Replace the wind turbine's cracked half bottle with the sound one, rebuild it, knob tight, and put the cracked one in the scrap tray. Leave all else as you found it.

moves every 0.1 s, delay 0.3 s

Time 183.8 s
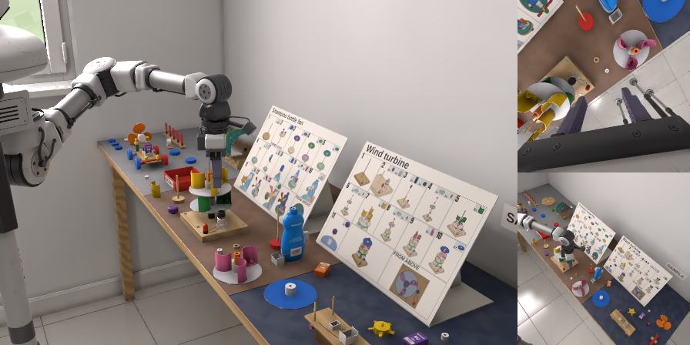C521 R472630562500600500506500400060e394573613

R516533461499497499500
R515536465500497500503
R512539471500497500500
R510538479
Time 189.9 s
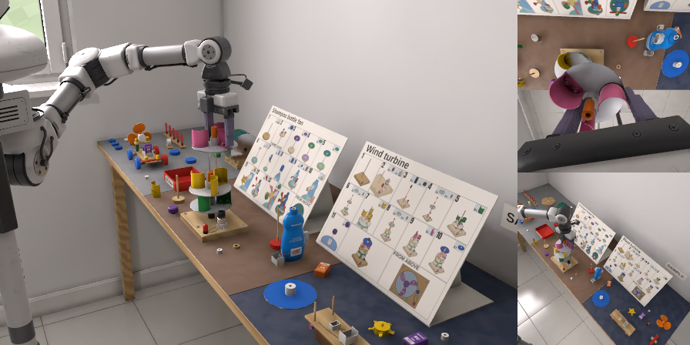C521 R471608586502600498569497427068e384566613

R495507520500494500500
R496514514500496500500
R498515507
R499512503
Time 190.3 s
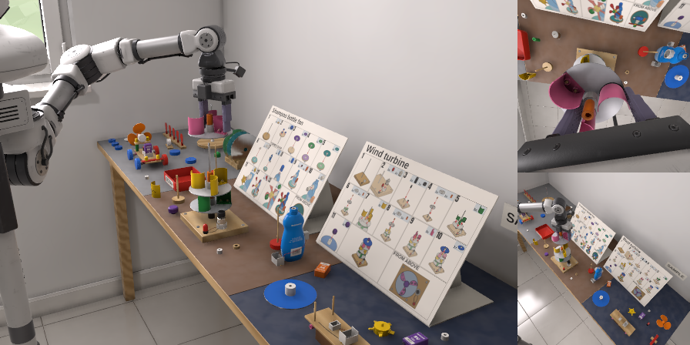C521 R468604598502600497578496437068e379565613

R500506500
R500502500
hold
R500500500
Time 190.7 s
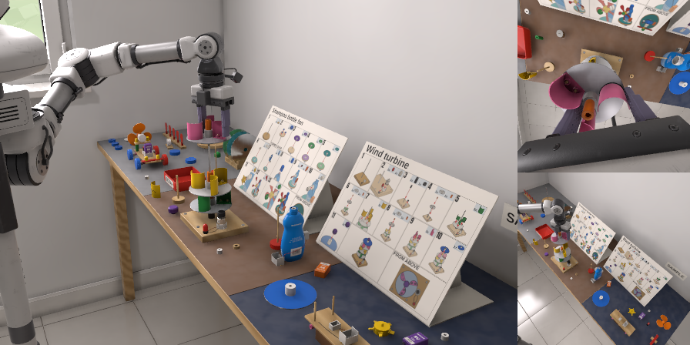C521 R467609602503600497580496440068e377568615

R500501500
R500504500500499501500
R499508500499499501500
R499511500
R499513500
R500514500
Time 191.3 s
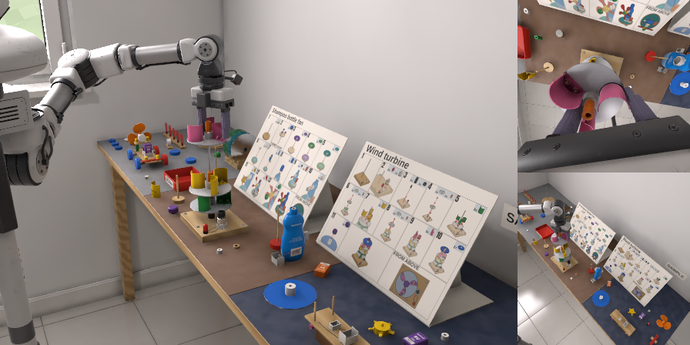C521 R467610602503600498580496440068e377568615

R500517500
R499518500
R499520500
R499522501
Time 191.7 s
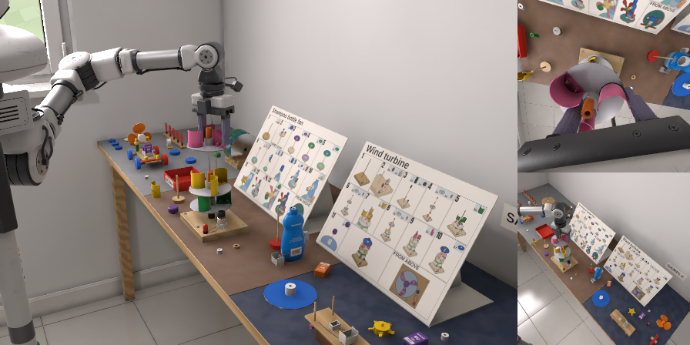C521 R467615602502600497581497441068e377570616

R499524500
R499524500
R499522500
R499517500
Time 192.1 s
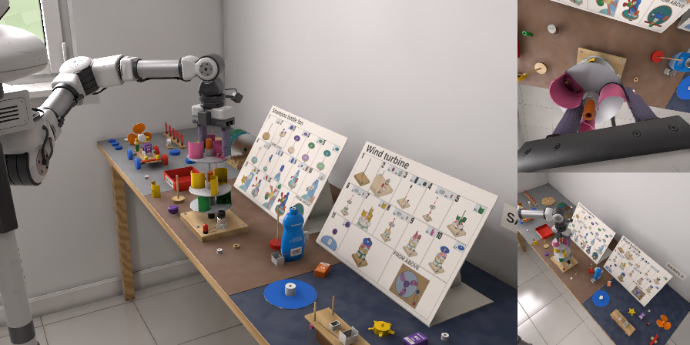C521 R467622602502600497581496441068e376574618

R499513500e500510503
R499507500e501507502
hold
R499502501
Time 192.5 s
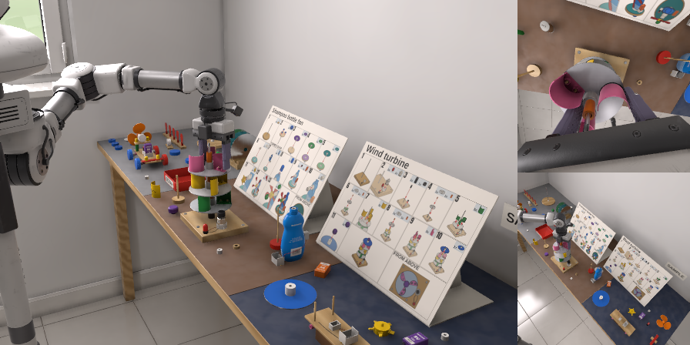C521 R467633602502600497581496441068e376578619

hold
hold
R500500500500500500500
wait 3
R500500500
hold
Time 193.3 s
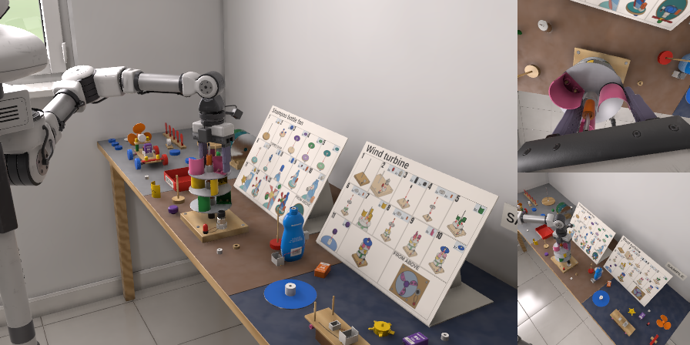C521 R467634602502600497581496441068e376579619

hold
hold
R500500500500500500509
hold
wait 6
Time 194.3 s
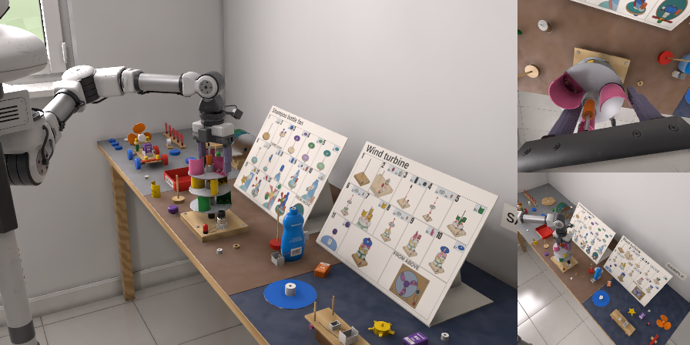C521 R467634602502600497581496441077e376579619

R500493500500500501500
R500485500
R500475500
R500469501
R500465501
R500465500
R500467500
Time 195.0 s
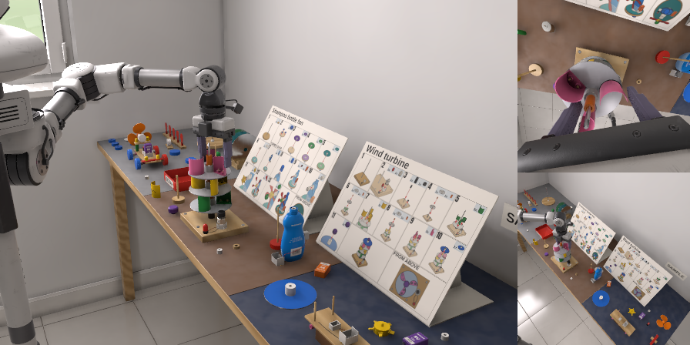C521 R467628602501600497581497441077e376577619

R502471498500500500496
R510483484500499500500
R518496468500498501492
R524508456500497501500e532506495
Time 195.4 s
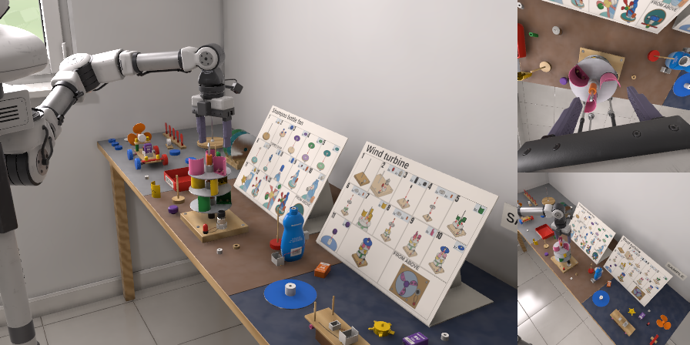C521 R467614602502600497581497441077e377570616

R525515453501496500488e536514496
R525521453501496500500e536514494
R525523453500496500484
R525525454500497500500
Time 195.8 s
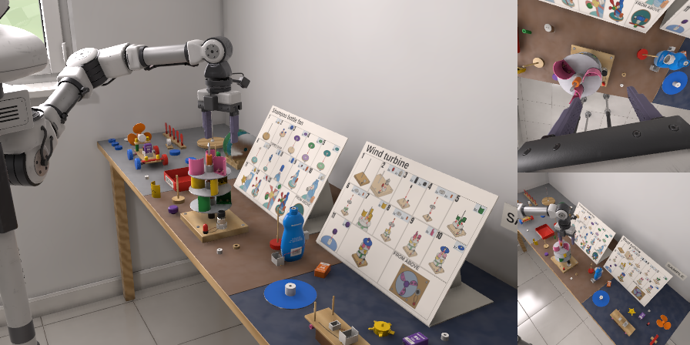C521 R473611591501600497582497443077e385568613

R524525455500497500497
R524526455500497500500
R524527456500496500496
R524528456500496500500
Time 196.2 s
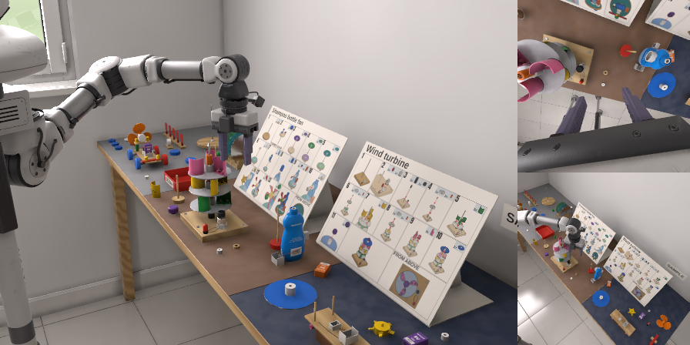C521 R482619574501600498585498447061e400572610

R524528456500497500496
R523528456500497500500
R523529457500497500496
R523530458501497500500
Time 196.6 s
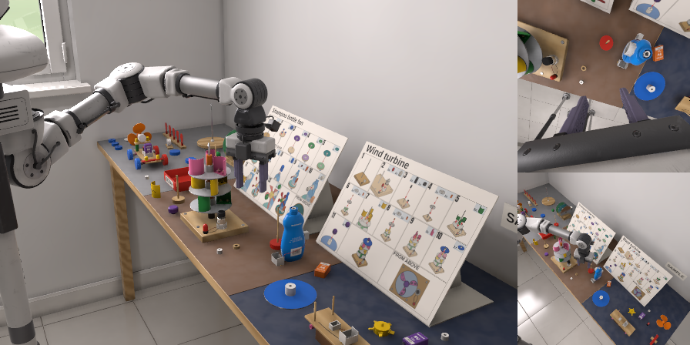C521 R492630556500600498587499452054e415575602

R523531458501497500497
R522532458500497500500
R521534460500497500497
R519536465500497499500
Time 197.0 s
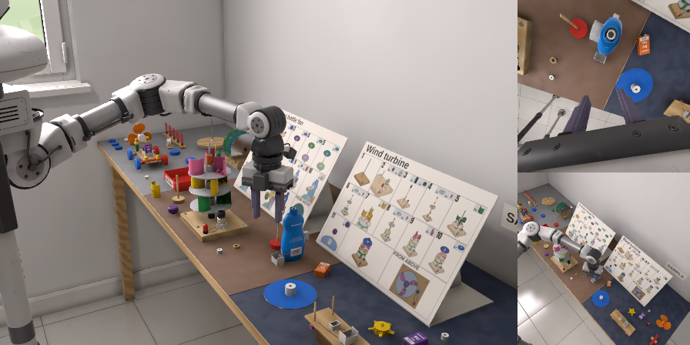C521 R503643535500600499590500456046e430581590

R516536470500498499500
R511530480
R506521490500499500500
R502511497
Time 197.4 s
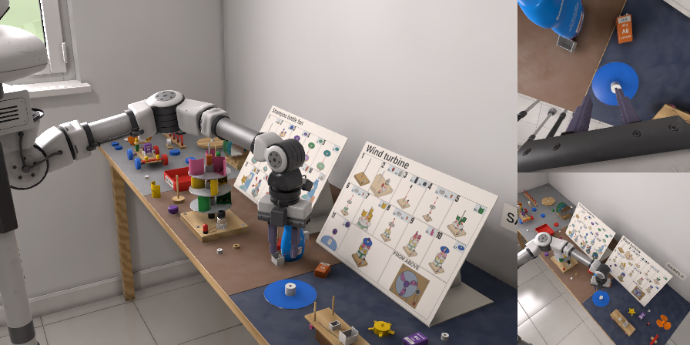C521 R512657519499600500592500460040e442589577

hold
hold
hold
R500505500
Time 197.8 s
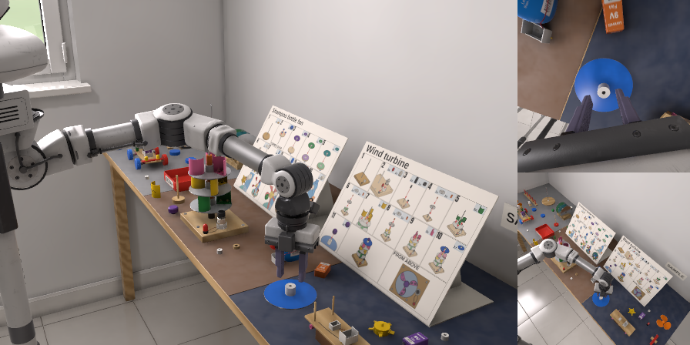C521 R515666514499600500592500462040e445594571

R500510499
R500516499
R500517500
R499515500
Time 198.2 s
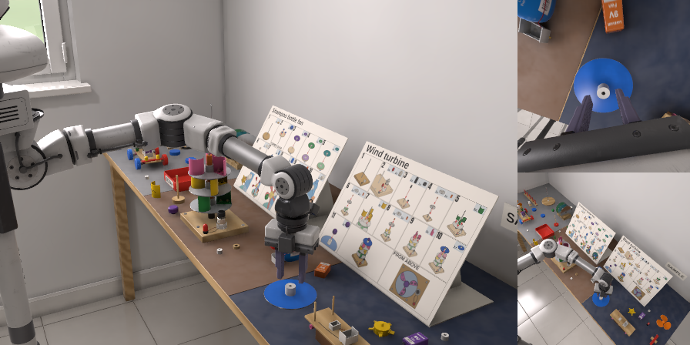C521 R515668513500600500592500461040e445595571

R500510500
R500506500
R500503500
hold
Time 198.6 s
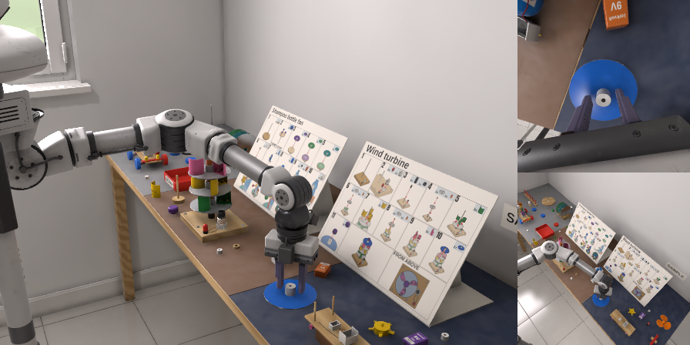C521 R515674513500600500592500462040e446598571

hold
R500500500500500500479
hold
hold
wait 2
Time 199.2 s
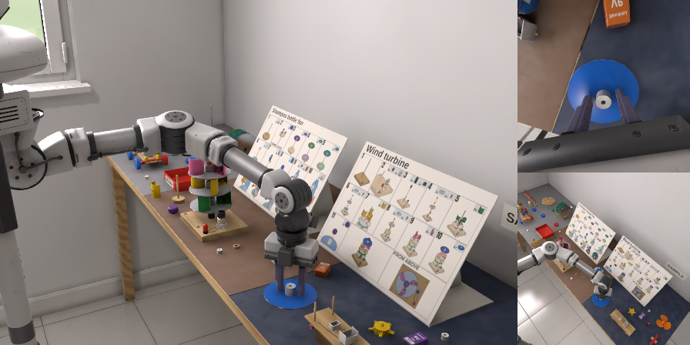C521 R515675513500600500592500462040e446599570

hold
hold
R500500500500500500495
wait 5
R500493500
R500484500
R500475500
R500470501
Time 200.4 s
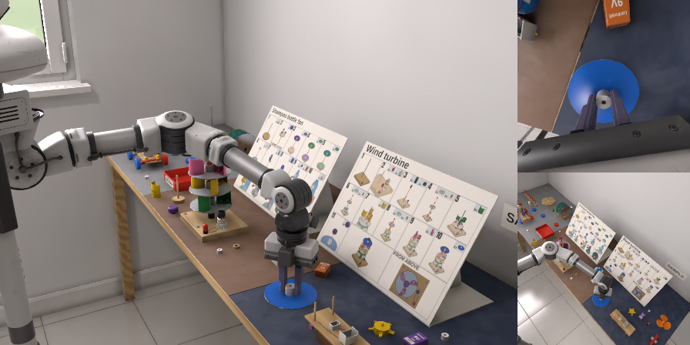C521 R515675513500600500592500462023e446599570

R499463504
R496457509500499500500
R491453517500497500500
R486453524500496500500
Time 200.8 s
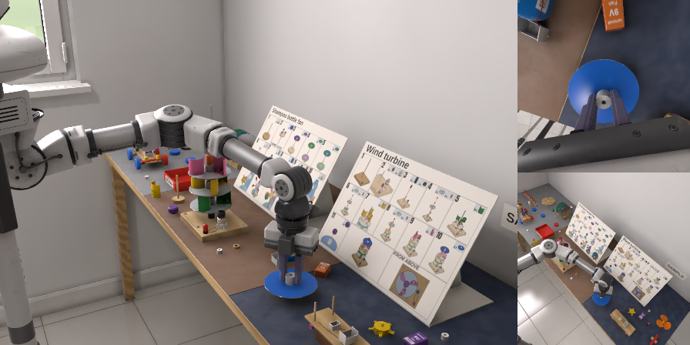C521 R515666513500600500592500461023e445594571

R482457531500495501500e479477526
R480461536500494501500e475480529
R478465540501493501500e472481530
R477468541501493500500
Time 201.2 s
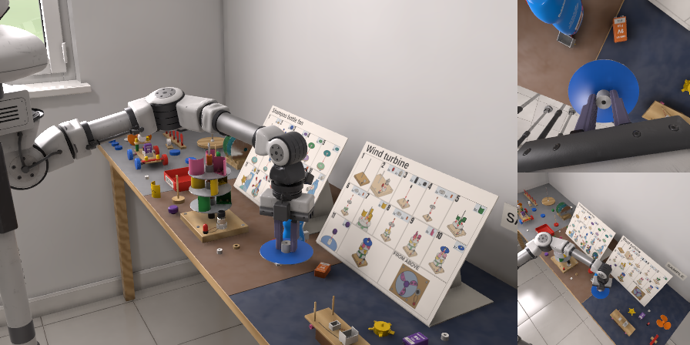C521 R512650518500600500593500464023e440584577

R476471542500493500500
R475473544500493501500
R475475545500493501500e468499529
R475477545500493501500e467503528
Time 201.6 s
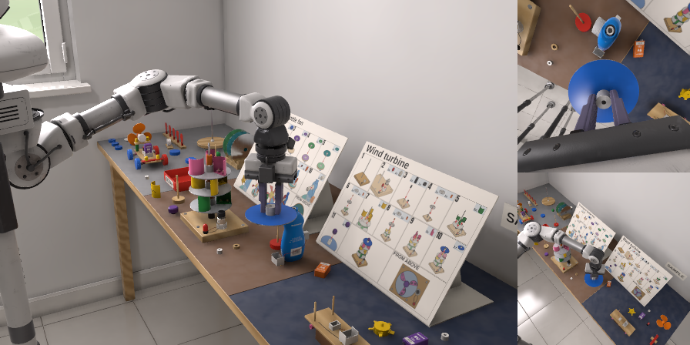C521 R502633535500600500596500473023e429576589

R474479546500492500500e464499526
R474479546500492500500e462493522
R474479546500492501500
R474481547500492501500
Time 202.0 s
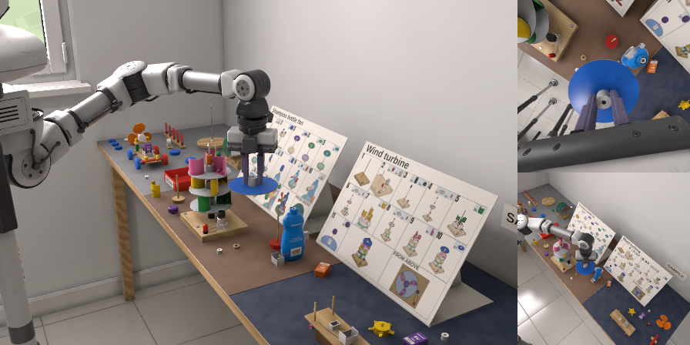C521 R492623553500600500599500483023e415573601

R473482548501492501500
R473483547501493500500
R473485548500493500500
R473487548500492500500
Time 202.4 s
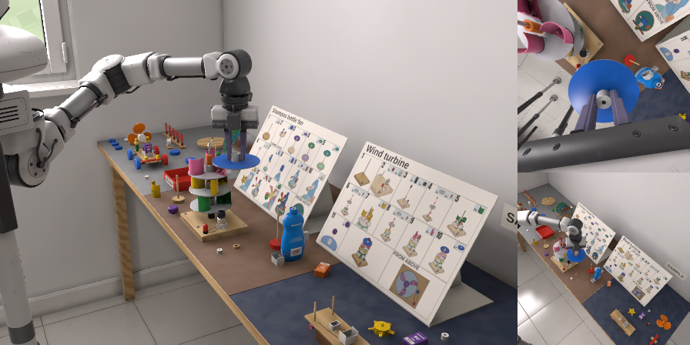C521 R481614573499600500600501494023e399570609

R474493546500492501500e468502509
R476499541501493501500e473505508
R484508528500495500500
R491512515
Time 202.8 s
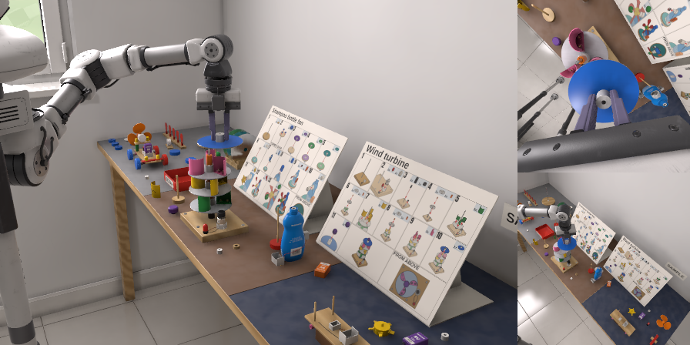C521 R470608592500600500600500505023e384568614

R497509506
hold
hold
hold
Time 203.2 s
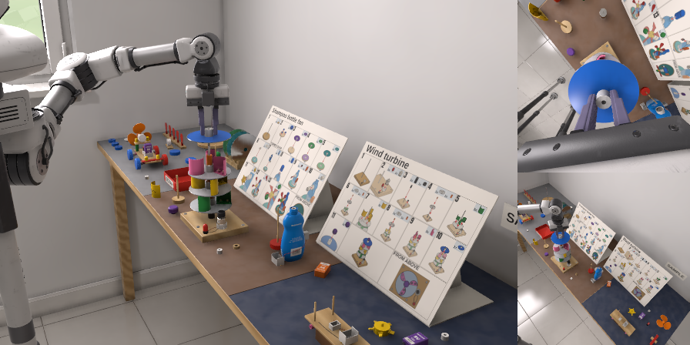C521 R463610605499600500599501512023e375571617

R500505499
R500509499
R499512500499500499500
R499513500
R500517500
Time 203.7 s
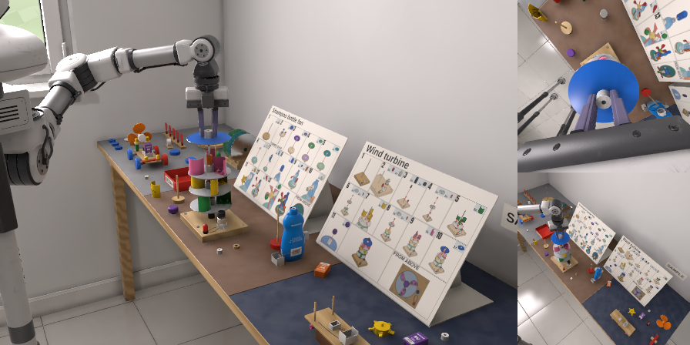C521 R463611605499600500599501512023e375571617

R500520500
R500518500
R500513500
R500507500
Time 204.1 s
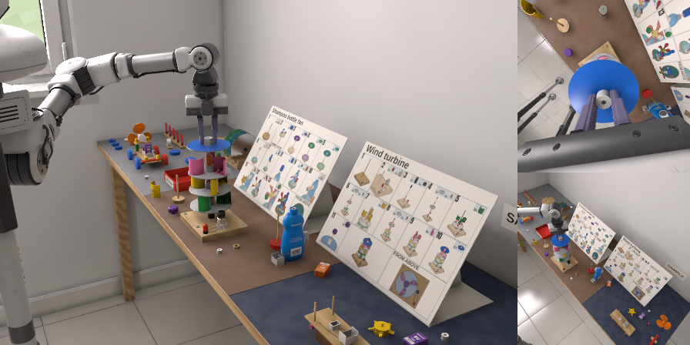C521 R463617605500600499599500512023e373574618

hold
R500501500
hold
hold
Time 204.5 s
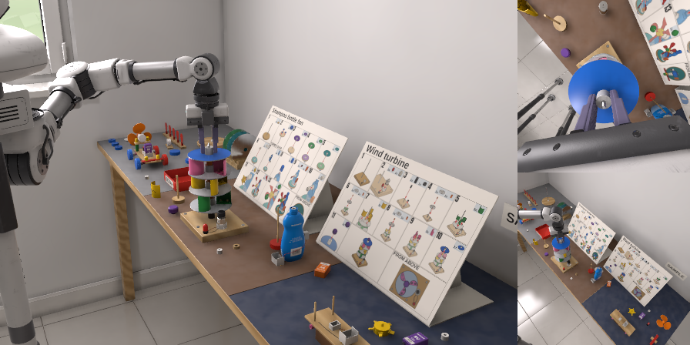C521 R463623605500600499599500512023e373577619

R500501500500500500517
hold
hold
hold
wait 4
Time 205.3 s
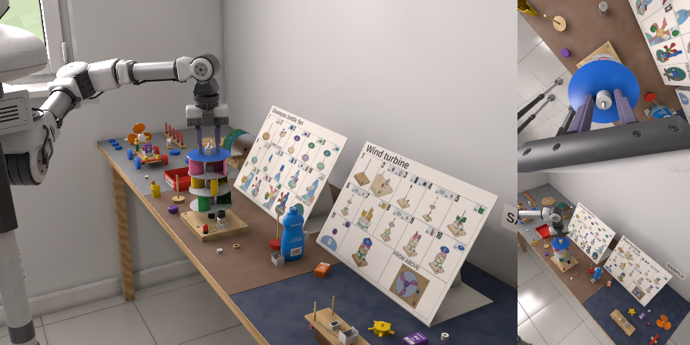C521 R463623605500600499599500512040e373577619

R500492500
R500484500
R500474500
R498472501500499501500
R490477506500494501500
R479488514500487500500
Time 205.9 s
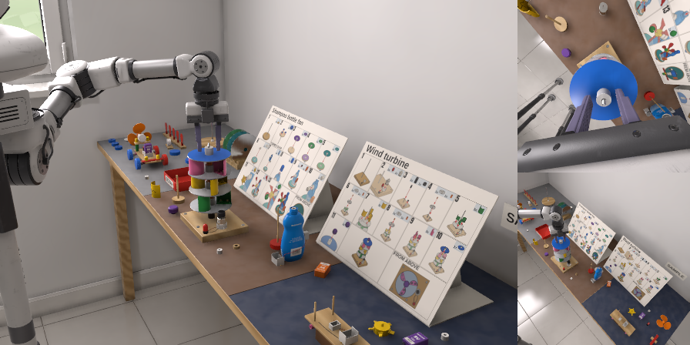C521 R463620605500600499599500512040e373575619

R467500521500480500500
R460510526500476500500e457504502
R458522526500475500500
R461531523500477500500
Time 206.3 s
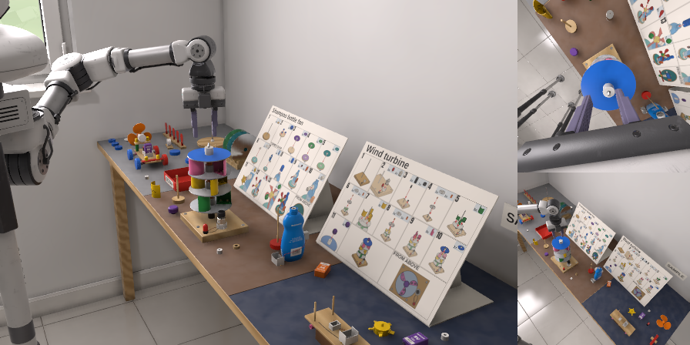C521 R459611607500600499598500521040e370571617

R469541518500482500500
R476547514500486501500
R483552510500490501500
R487554507500493500503
